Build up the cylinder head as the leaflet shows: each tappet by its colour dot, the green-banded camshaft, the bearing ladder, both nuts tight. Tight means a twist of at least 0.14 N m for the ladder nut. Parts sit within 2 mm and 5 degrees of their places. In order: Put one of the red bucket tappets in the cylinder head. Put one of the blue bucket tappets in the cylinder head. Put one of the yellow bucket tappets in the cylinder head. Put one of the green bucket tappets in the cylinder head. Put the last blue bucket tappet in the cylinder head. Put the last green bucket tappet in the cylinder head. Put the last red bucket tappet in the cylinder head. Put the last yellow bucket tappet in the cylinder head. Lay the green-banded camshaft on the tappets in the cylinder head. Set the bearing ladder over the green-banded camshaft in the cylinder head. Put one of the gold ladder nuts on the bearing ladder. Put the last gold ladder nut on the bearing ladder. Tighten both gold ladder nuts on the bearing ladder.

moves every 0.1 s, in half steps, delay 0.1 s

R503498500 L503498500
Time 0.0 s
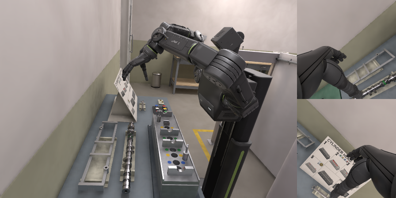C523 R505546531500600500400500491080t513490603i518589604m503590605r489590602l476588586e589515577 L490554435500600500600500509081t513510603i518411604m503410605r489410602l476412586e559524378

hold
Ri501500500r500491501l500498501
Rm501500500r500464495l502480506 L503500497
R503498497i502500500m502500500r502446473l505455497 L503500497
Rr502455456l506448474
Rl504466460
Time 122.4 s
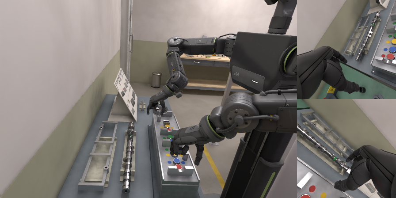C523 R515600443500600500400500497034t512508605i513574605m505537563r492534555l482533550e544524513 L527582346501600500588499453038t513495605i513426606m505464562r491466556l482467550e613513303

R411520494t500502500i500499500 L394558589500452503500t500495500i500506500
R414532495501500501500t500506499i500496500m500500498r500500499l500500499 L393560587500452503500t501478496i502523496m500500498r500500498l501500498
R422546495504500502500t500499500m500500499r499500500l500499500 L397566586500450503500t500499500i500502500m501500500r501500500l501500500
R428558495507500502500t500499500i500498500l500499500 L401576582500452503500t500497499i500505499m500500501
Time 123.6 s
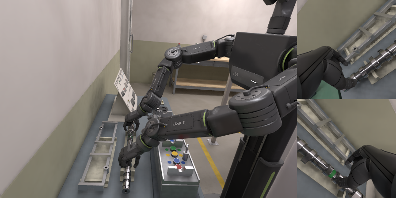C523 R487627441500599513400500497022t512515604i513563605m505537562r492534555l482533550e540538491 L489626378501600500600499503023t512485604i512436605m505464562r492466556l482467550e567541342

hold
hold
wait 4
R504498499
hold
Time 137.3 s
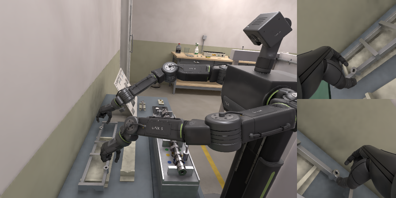C523 R446629460483599500402483496022t513515604i513563605m505537562r492534556l482533550e538559496 L470629387500600500600500504023t513485605i513437605m505463563r491466555l482467550e558563353

R489544499 L482546498
R494540500 L492542500500502503500
R501534499 L500536500
R504522499 L504522499
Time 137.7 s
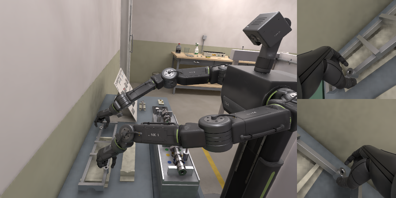C523 R443637460483599499401483497022t513515604i513563605m505537562r492534556l482533550e538566490 L466636387500600500600500503023t513485605i513437605m505463563r491466555l482467550e557569360

L504510499
hold
hold
hold
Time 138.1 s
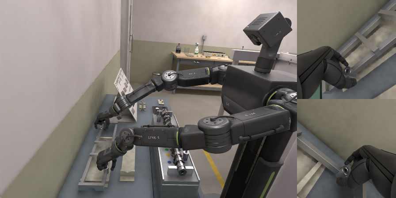C523 R443639460483598499402483497022t513515604i513563605m505537562r492534556l482533550e538569488 L466639387500600500600500503023t513485605i513437605m505463563r491466555l482467550e557571361

hold
hold
R508496500
R510496499 L506496500
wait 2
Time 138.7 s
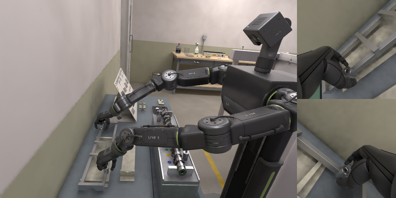C523 R444639460483598499402483497022t513515604i513563605m505537562r492534556l482533550e538569488 L466639387500600500600500503023t513485605i513437605m505463563r491466555l482467550e557571361

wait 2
Rt500504501i500495500 Lt500494500i500505500
hold
Rt500504500 Lt500494500i500505500
Rt500505500i500495500 Lt500494500i500506500
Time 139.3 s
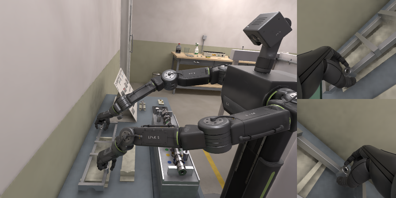C523 R444639460483598499402483497018t513518605i513560605m505537562r492534556l482533550e538569489 L466639387500600500600500503017t513481605i513440605m505463563r491466555l482467550e557571361

Rt499505500i499495500 Lt500495500i500505500
Ri499495500 Lt500495500i500506500
Rt500505500i500495500 Lt500494500i500501500
Rt500505500i500499500 Lt500493498i501507498m500500499
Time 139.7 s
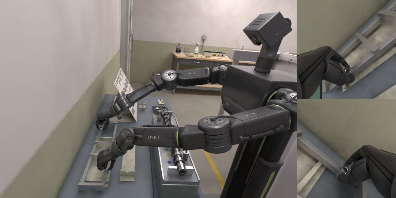C523 R444639460483598499402483497011t512523605i513555606m505537562r492534556l482533550e538569489 L466639387500600500600500503010t513476605i513445606m505463563r491466555l482467550e557571361

Rt500502499i500497499 Lt502482493i503518493m500500497r500500498l500500498
Rt501512496i502486495m500500499r500500499l500500499 Lt503473487i505528487l501500498
Rt502522491i504476490m500500497r500500497l500500498 Lt503472487i505529486m500500497r500500498
Rt504529487i506471486 Lt503472487m500500497r500500498l501499498
R506490500t503528488m500500497l501500498 L506490500r500500498
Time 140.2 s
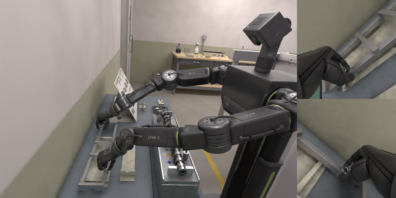C523 R444639460483598499402483497007t513525604i514553605m505537561r492534555l482533549e538569489 L466639387500600500600500503007t513474604i513447605m506463560r491466553l482467548e557571361

R506478500t503527488i501472486m500500497r500500498l501500498 L506480500m500500497r500500498l500500498
R506472503t507527488r500500498 L506474497r500500498l500500498
Ri504474487m500500497r500500498l500500498
Lm500500498r500500498l500500498
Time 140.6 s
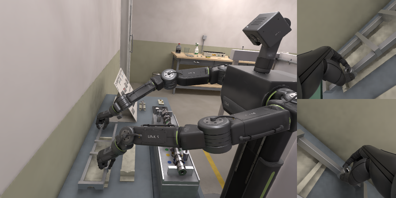C523 R444638460483599499401483497006t509526604i514551605m505537558r492534552l483533547e538567490 L466637387500600500600500502007t514473604i514446605m506463557r492466551l482467546e557570360

Rt509528487m500500497r500500498l500500498
hold
Lm500500498r500499498l500499499
R504492502m500501498r500501498l500501499
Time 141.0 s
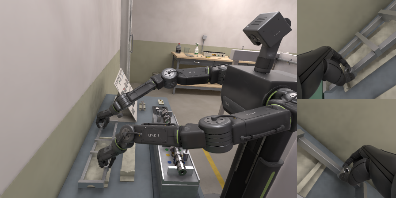C523 R444636459483599499402483497005t511526604i515551605m506537555r492534550l482533545e538566490 L466636387500600500600500503007t514473604i514446605m506463555r492466549l482467544e557569359

R506486503e499494490 L506486497e497492508
R506474503e499482490 L507474496e498480510
R506458503e500466492 L506460497e498466510
R507444502e500456494 L507446496e498454507
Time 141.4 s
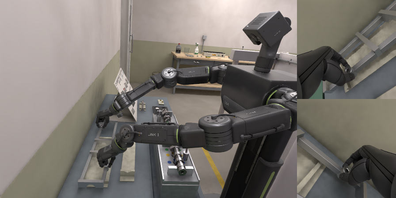C523 R444635460483599499401483497006t511526604i515551605m505538553r492534548l482534544e538565490 L466635387500600500600500503007t514473604i514446605m506463553r492465548l482466543e557568359

R507430502t509528487r499501499l500501499e500446497 L507434496e498446504
R507422502e499440499 L507424496e499438501
R506424503e500440497 L506426497e498440504
R506432503e500444494 L506432497e498444507
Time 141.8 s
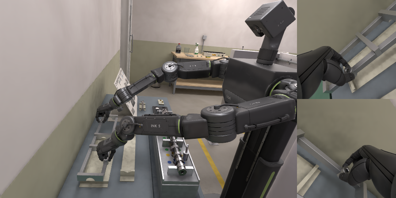C523 R444626459483599499402483497006t512526604i515551605m505538553r491535547l482535543e538555491 L466625387500600500600500503007t514473604i514446605m506463553r492465548l482466543e557559359

R504436504t498519491i503483491r500501499e499446493 L506436495e498444507
R504440499t496517492e500450492 L504438499e498446507
R504444499e500452492 L504444499t504481491i503516491m500499499r500499499l500499499e498450507
R504444499t493493504i499507503m500499510r500498509l501498507e500452494 L504444499t504482491e500452508
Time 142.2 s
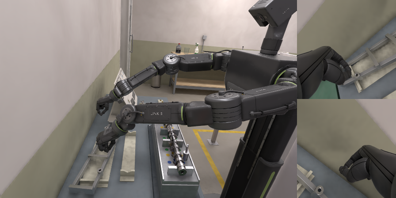C523 R444614460483598499402483497000t520538601i515542602m506538553r491536547l482535543e538545491 L466614387500600500600500503000t511464601i515458602m506463553r492465548l482466543e557548359

R506508500t493496504i499504503e504508480 L504508499t501505504i498493504m500501509r500501508l501502507e499502520
R506524500t494498503i499502503e501530489 Lt502502503i499494504e498526513
Rt497503501i500498501e499538499 Li499497503e498538504
Rt499503499i501495499 Lt501497501i500502501
